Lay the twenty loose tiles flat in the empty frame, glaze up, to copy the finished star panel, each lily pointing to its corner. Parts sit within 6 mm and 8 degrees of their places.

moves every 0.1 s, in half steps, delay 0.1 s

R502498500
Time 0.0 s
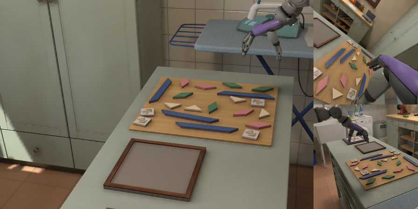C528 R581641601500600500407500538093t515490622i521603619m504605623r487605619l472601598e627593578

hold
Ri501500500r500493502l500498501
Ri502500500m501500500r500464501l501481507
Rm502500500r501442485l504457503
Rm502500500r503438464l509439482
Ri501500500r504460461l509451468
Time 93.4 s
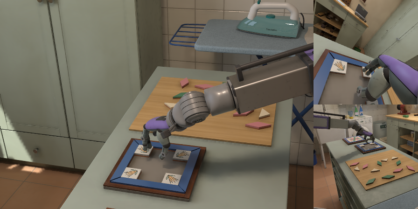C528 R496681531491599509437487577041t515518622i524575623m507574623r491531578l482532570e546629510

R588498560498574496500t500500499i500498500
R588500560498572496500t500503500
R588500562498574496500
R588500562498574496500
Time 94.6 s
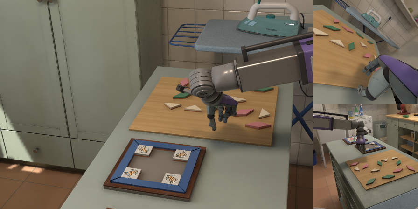C528 R547681567503600504572495569037t515522622i524573623m507573623r491531578l482532570e553626540

R588498562498572502500
R590500562498574502500
R590500562498574502500
R592500563498574502500
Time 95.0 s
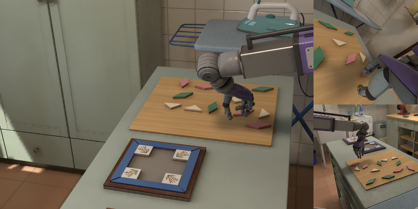C528 R564681579502600501596498527037t515522622i524573623m507573623r491531578l482532570e560625560

R590502562498572502500
R586508558500568502500
R577516553500562502500
R562520541500550502500
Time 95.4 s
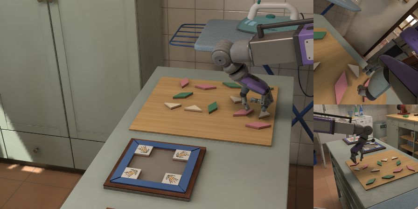C528 R580683591500600500598500481037t515522622i524573623m507573623r491531578l482532570e573626580

R545516531500536500500
R526510517500520500500
R511504507
R504500502500502500500
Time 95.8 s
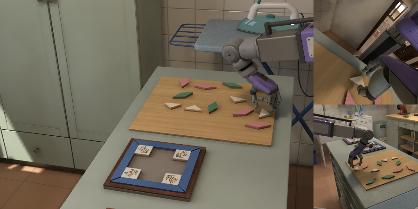C528 R586685595500600500593500464037t515522622i524573623m507573623r491531578l482532570e579628588

hold
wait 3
R500500498
hold
hold
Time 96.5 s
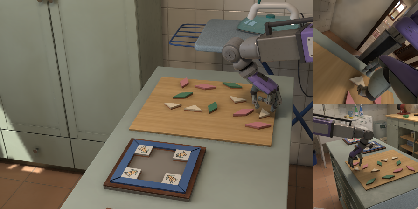C528 R586685595500600500593500464037t515522622i524573623m507573623r491531578l482532570e579628588

hold
R500506500
R500516502
R500526502
R502530500
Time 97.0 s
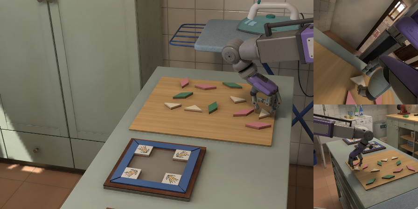C528 R586688595500600500593500464037t515522622i524573623m507573623r491531578l482532570e579631588

R502520500
hold
hold
Rt500503500i500494500m500495500
Rt500507500i500493500m500494500
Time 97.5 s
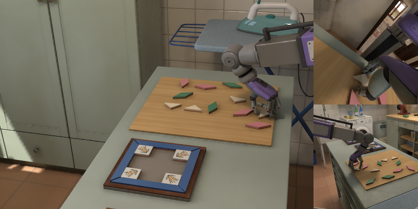C528 R586691595500600500593500464036t515522622i524573623m507573623r491531578l482532570e579633588

Ri500492500m500494500
Ri500494500m500494500
Rt500505500m500495500
Rt501503499m500498499
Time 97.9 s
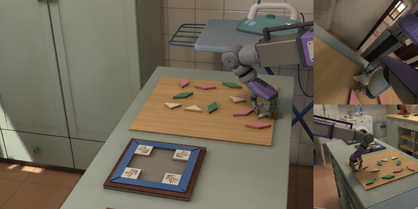C528 R586691595500600500593500464024t515526622i524565623m507566624r491531578l482532570e579633588

Rt501508497i499496499m499497498r500499497l501500499
R502500500t501513496i499494499m499495498r500499496l502499496
R502488500m500495498r500499496
R500474498i499493498m500494498r500499496l502499496
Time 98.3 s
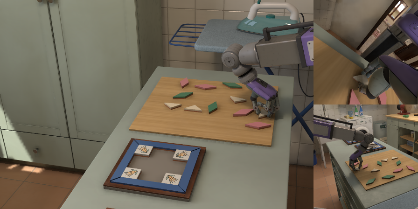C528 R586690595500600500593500464021t515528622i524564623m506565623r492530575l483531567e579633588

R491466491502494500500t501512497i498492498r500499496l501499496
R478466481502488500500r500499496l501499496
R458468463500480502500r500499496l501499496
R440474447500472504500i499493499r500499496l501500497
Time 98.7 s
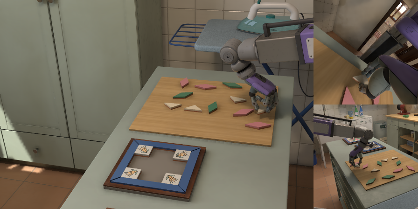C528 R582684592499600500596501471021t514528622i524564623m506565623r492529571l484530562e575627583

R425482435501464506500r500499496l501500497
R418492428501458506500r500499496
R416498426499456506500
R414500426499456506500r500500496l500501499
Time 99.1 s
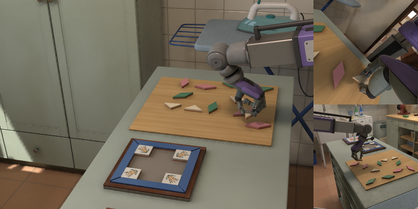C528 R566682578496600500600504498021t514528622i524563623m506565623r492528568l484530559e563625566

R414500426499458508500
R414498426497458508500
R416498426497458508500
R414498428497458508500r500500497l500501500
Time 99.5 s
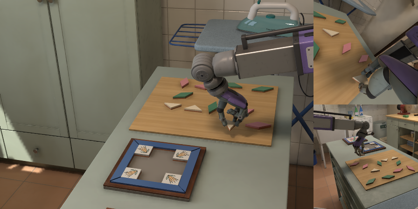C528 R549682563492600498596508527021t514528622i524563623m506565623r492528566l483531557e551624548

R414500428497456508500
R414498428497456506500
R414498426495456506500
R414498428495458506500
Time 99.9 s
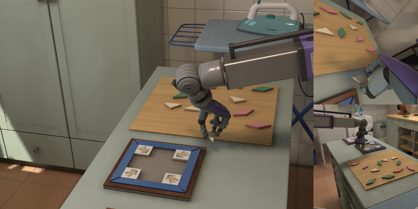C528 R531682548491599494584511554021t514528622i524563623m506565623r492528564l483531557e540624531

R414498428495458507500
R412498426495456507500
R414498428495456506500
R414498428493458505500
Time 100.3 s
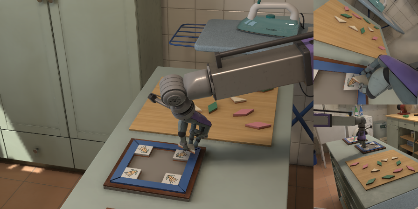C528 R514682532490599488564516575021t514528622i524563623m506565623r492528564l483531557e529623516

R413498430493458505500
R415500430493458505500
R423508437496460504500
R432516446496466504500
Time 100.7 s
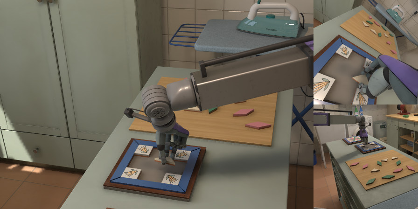C528 R497683518493598482540519590021t514528622i524563623m506565623r492528564l483531557e518624503

R450516460496476504500
R467512474496484504500
R485506488
R496502496498496502500
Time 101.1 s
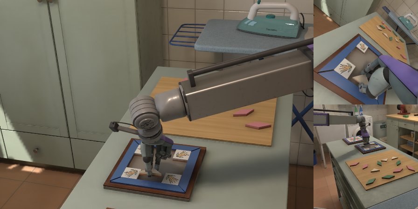C528 R489686511494598479528522594021t514528622i524563623m506565623r492528564l483531557e513626498

hold
hold
R502496502
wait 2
R502496502
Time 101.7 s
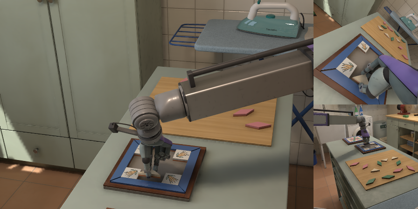C528 R489686511494597478527522594021t514528622i524563623m506565623r492528564l483531557e513626499

hold
R504496502
hold
R502496502
hold
R502500500500500502500
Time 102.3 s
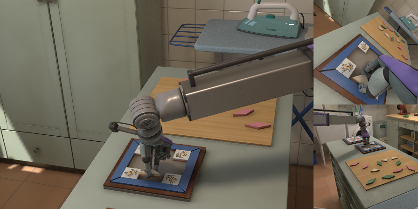C528 R489686511494597478527522594021t514528622i524563623m506565623r492528564l483531557e513626499

R504504500499502506500t502513496m500496499
R504510500499502506500
R504516500500502504500
R502516500
